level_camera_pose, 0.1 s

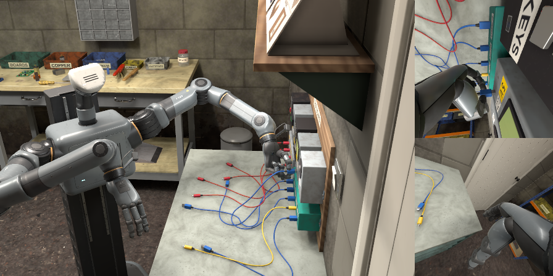R -246 801 1060, 0 100 0, 57 0 -82, 96, tips 17 -13 122, 29 106 123, 6 107 125, -18 107 121. L 268 801 1312, 46 6 -89, 22 -97 4, 0, tips 16 -34 107, 25 -58 110, 6 -45 65, -13 -42 58. Base. Camera 1002, -1 45 89, 100 3 0
R439700515500600500557500418096t500500500i500500500m500500500r500500500 L567700578546506411522403504000t500500500i500500500m500500500r500500500 B500500500

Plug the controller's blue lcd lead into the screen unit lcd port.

L569700578551506414521402506000t505481490i499519487r500499499
